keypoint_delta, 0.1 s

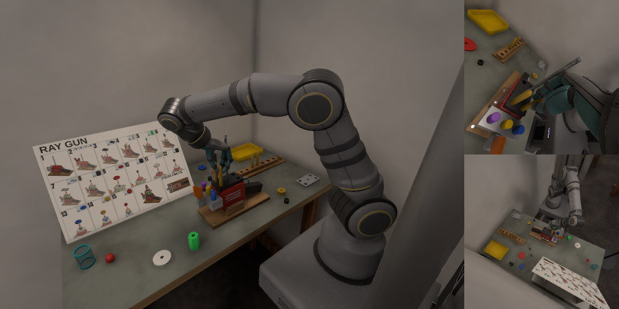R -46 326 562, 3 100 1, 89 -3 45, 5, tips 13 30 105, 20 46 106, 5 49 105. Base. Camera 507, -1 45 89, 100 3 0

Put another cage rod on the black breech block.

R501494499495501498503501502t500499500i500502500m500503500 B500500500
